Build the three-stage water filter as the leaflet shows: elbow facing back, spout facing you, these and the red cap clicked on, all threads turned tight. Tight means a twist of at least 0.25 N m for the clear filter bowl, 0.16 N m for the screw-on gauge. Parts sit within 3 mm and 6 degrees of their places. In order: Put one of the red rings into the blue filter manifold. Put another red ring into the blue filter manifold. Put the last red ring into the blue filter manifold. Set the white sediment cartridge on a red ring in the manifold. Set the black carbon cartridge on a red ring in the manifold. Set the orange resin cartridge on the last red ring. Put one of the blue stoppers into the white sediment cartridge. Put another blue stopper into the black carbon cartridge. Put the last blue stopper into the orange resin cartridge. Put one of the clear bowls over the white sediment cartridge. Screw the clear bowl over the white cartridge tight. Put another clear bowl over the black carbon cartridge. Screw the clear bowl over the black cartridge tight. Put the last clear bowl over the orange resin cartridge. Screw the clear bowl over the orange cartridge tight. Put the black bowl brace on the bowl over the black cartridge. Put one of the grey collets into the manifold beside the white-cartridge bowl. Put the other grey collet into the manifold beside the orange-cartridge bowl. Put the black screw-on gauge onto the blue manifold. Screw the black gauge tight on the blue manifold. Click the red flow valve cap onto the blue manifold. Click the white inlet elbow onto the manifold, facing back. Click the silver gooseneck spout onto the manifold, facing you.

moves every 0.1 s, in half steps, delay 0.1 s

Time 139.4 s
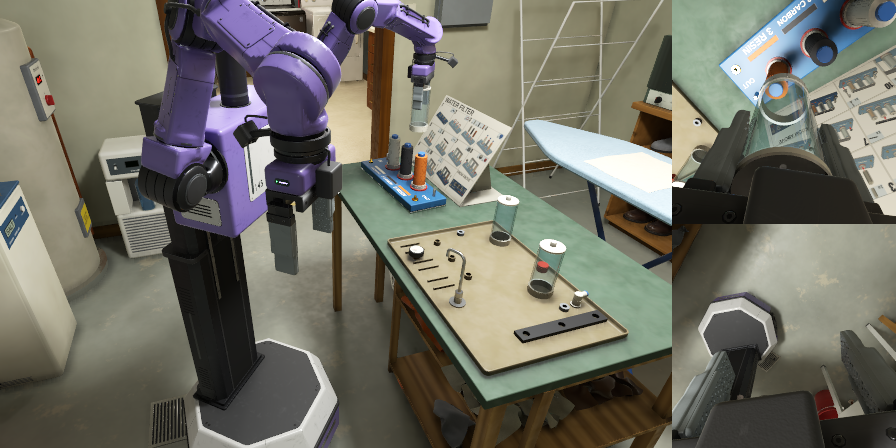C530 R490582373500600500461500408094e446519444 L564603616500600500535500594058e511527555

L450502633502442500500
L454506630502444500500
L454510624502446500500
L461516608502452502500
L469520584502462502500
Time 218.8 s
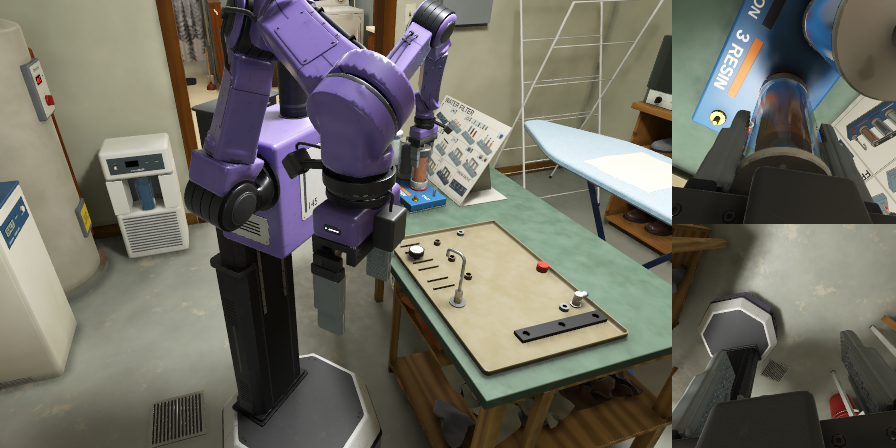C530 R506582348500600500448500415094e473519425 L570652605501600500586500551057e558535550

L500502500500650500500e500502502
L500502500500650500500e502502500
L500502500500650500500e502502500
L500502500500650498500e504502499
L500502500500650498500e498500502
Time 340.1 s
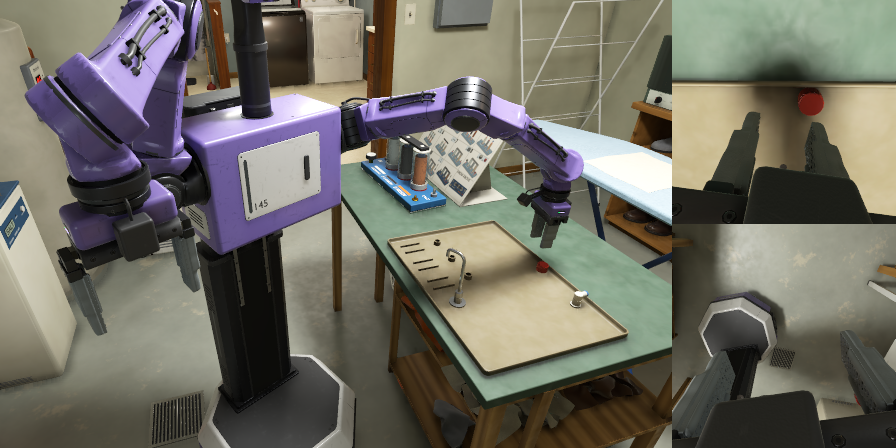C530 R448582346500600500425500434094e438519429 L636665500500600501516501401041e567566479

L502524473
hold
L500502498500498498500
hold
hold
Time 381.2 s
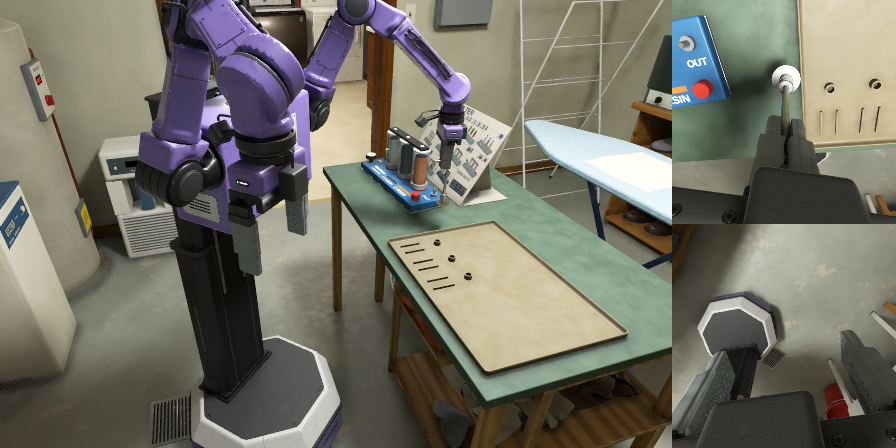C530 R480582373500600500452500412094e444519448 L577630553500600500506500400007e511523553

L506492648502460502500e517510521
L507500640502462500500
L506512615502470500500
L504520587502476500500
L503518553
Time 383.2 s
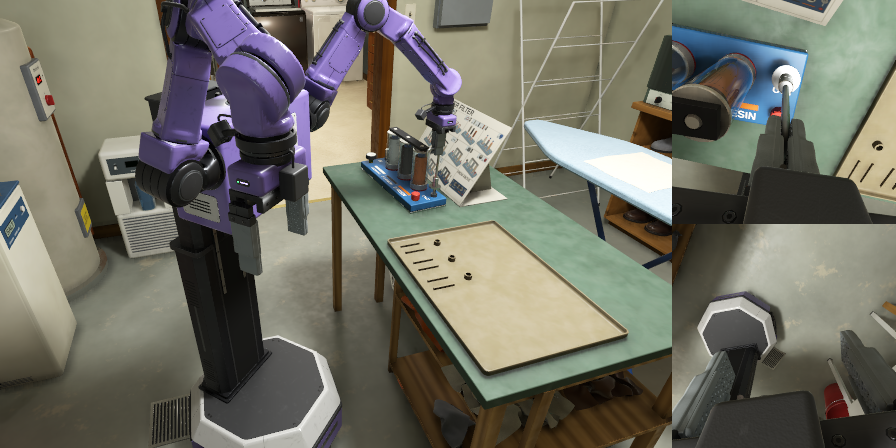C530 R481582373500600500452500412094e444519448 L579636588499600500538501407007e519528563

L500514500
L500514500
L500514500
L500514500
L500514500
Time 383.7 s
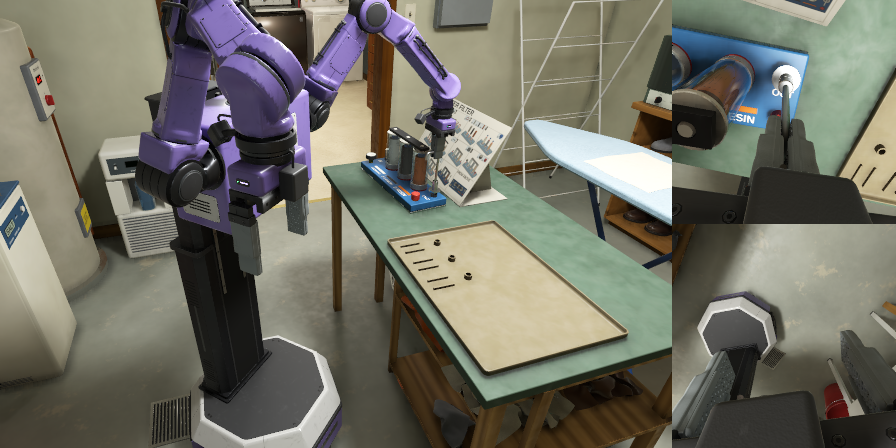C530 R481582373500600500452500412094e444519448 L579639588499600500538501407007e520529564

L500512500
L500508500
hold
L498502500
hold
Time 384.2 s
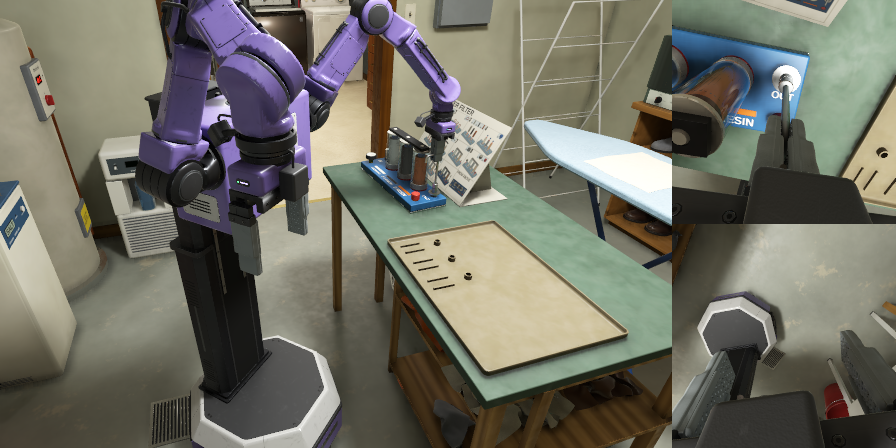C530 R481582373500600500452500412094e444519448 L579641588499600500538501407007e521530564

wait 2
L500502500
L500506500
L500510500
L500514500
L500520500
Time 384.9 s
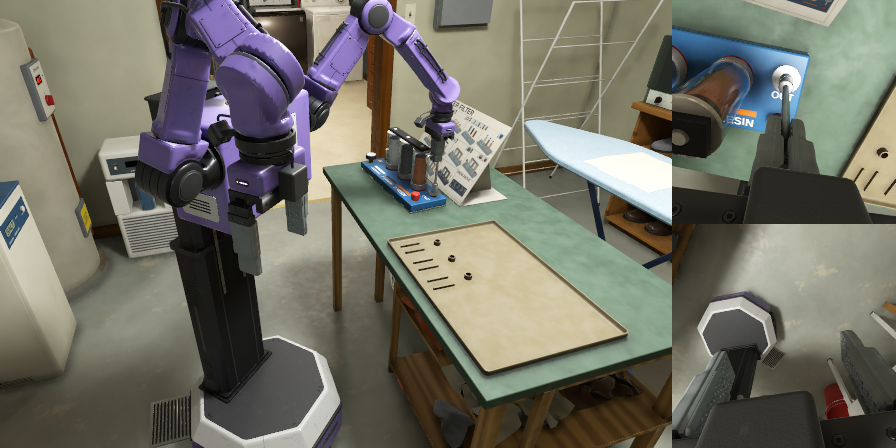C530 R480582373500600500452500412094e444519448 L579641588500600500538501407007e522530564

L500524502
L500530502
L503502504
L500502502
hold
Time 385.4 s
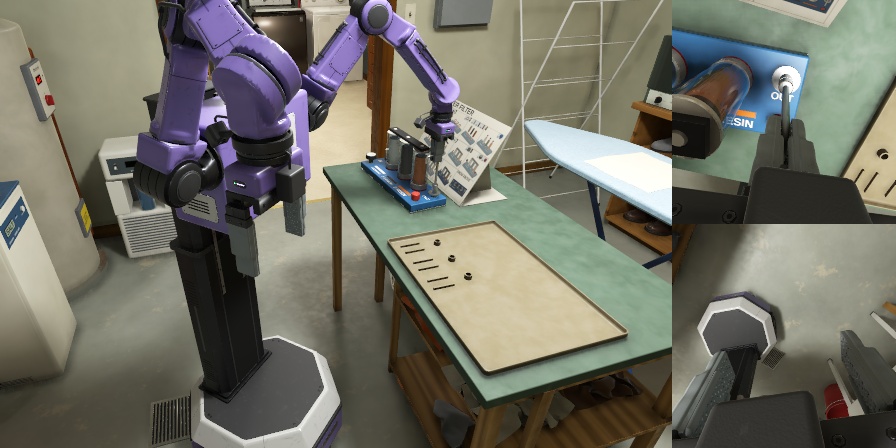C530 R480582373500600500452500412094e444519448 L579641588500600501538500407007e522530565

hold
hold
hold
L500498500
L500494500
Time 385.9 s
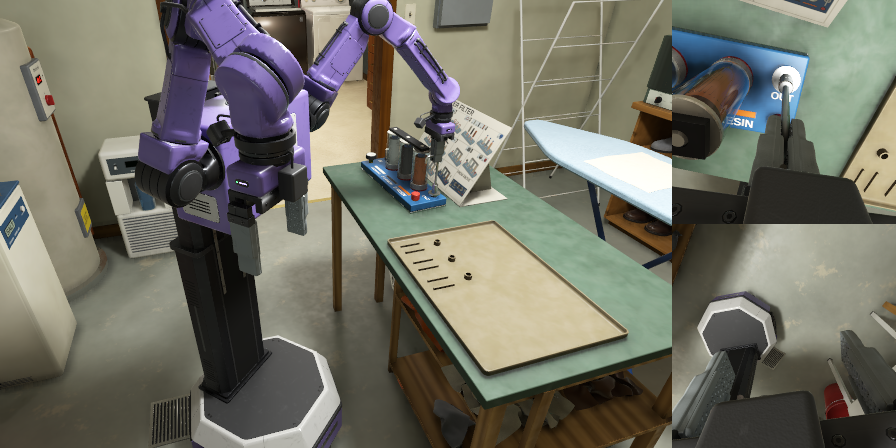C530 R480582373500600500452500412094e444519448 L579641588500600500538500407007e522530564

hold
hold
hold
L498498500500500500500
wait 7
L500498500500500500533
hold
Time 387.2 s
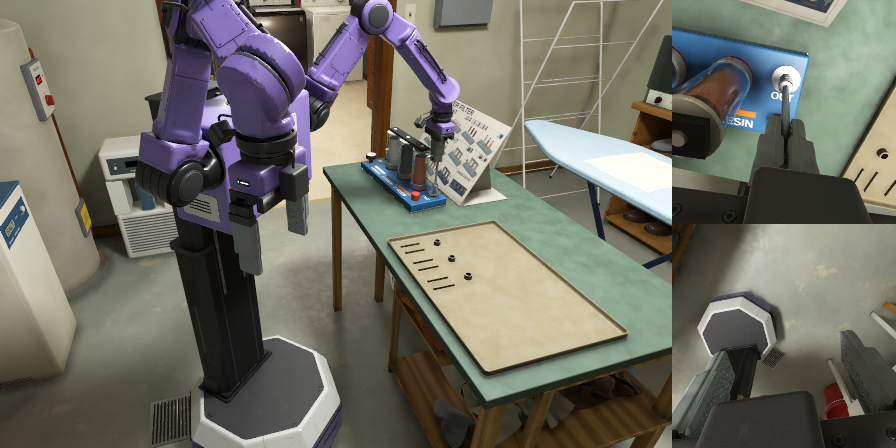C530 R481582373500600500452500412094e444519448 L579641588500600500538500407007e521530564

hold
hold
hold
L502478502
L509438504
L516404507
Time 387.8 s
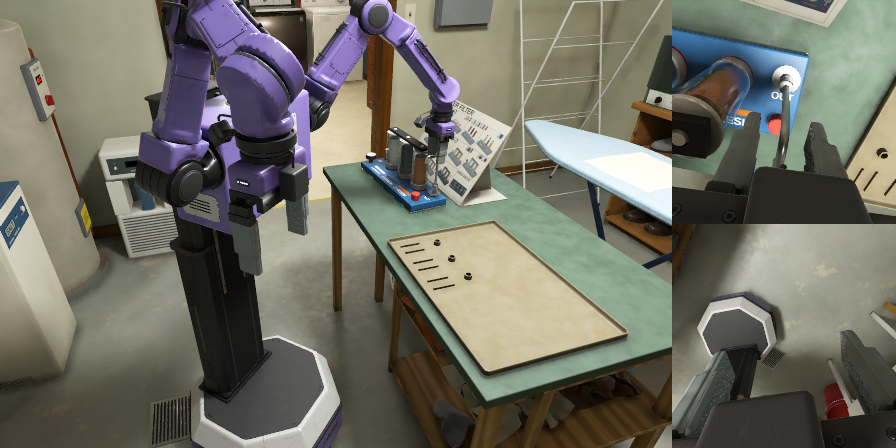C530 R481582373500600500452500412094e444519448 L579639588500600500538500407040e520529564

L518388507e469476470
L515398505e480482463
L513418503e491490459
L511446502e498496470
L506472501
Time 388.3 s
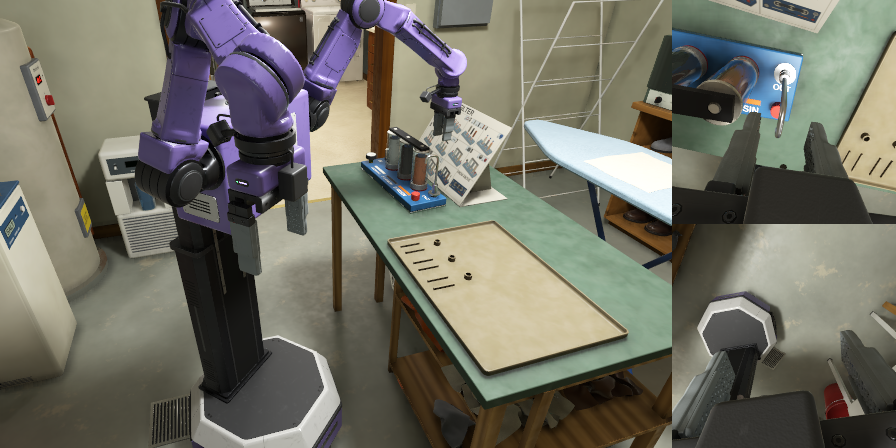C530 R480582373500600500452500412094e444519448 L582621589500600500538500407040e515525559

hold
hold
hold
hold
hold
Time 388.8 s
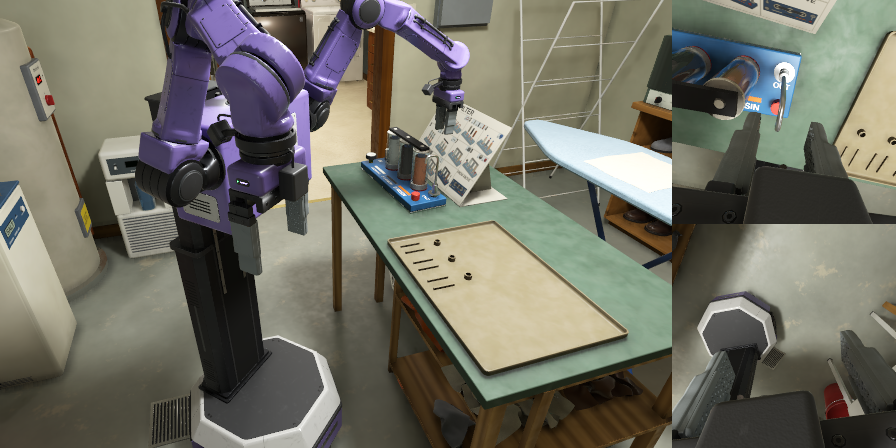C530 R480582373500600500452500412094e444519448 L583617590500600500538500407040e515525556

hold
hold
hold
hold
hold
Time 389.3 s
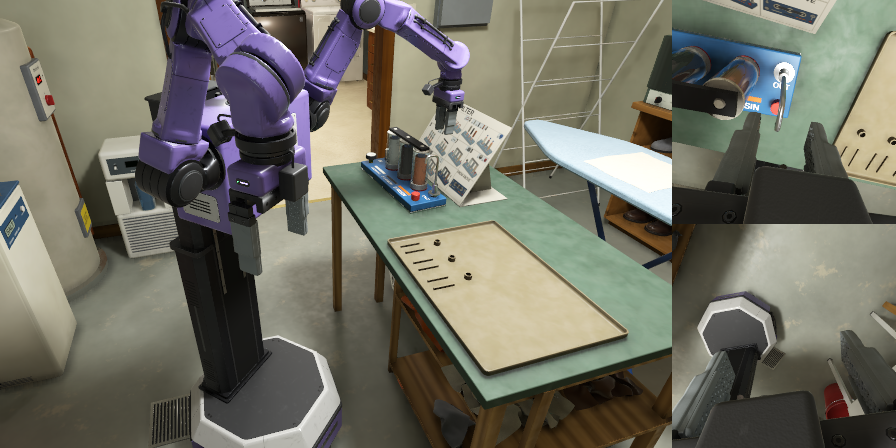C530 R480582373500600500452500412094e444519448 L583617590500600500538500407040e515525556

done
